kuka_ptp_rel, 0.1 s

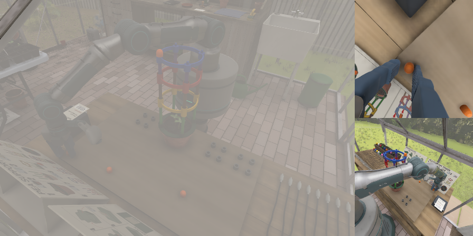R joints 8 77 45 0 58 -51, 771 -99 844, 0 0 -100, -68 73 0, 33. Torso joints 276. Base. Camera 885 570 1533, -57 -49 -66, -68 73 4

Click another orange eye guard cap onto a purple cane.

GRIP(0.4)
